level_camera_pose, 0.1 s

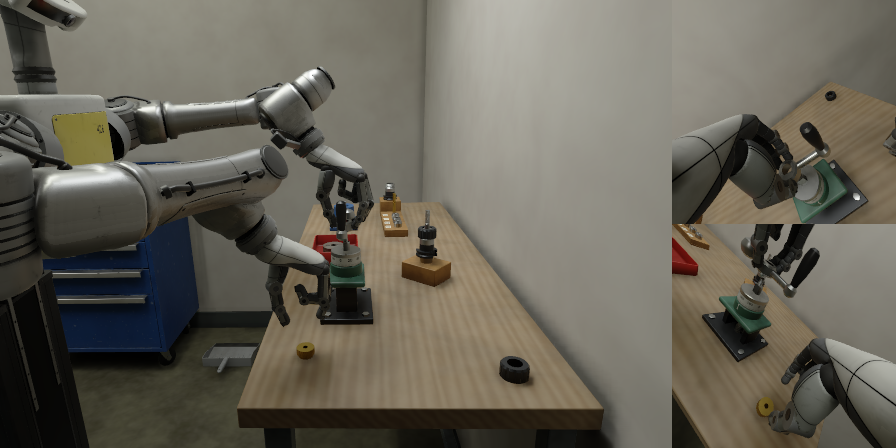R -64 337 649, 0 100 0, 96 0 27, 26, tips 14 21 134, 17 80 136, 7 47 81, -11 43 72. L 10 230 817, 0 100 0, -100 0 8, 23, tips 15 -30 134, 26 -70 135, 6 -68 135, -11 -47 60. Camera 413, -1 28 96, 100 3 0
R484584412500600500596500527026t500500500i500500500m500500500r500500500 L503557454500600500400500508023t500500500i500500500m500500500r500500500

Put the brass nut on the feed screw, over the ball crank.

R484590412500600500596500527027t500500499i500500501r500501500 L503561454500600500400500509008t501480494i497514496m500506498r500501500
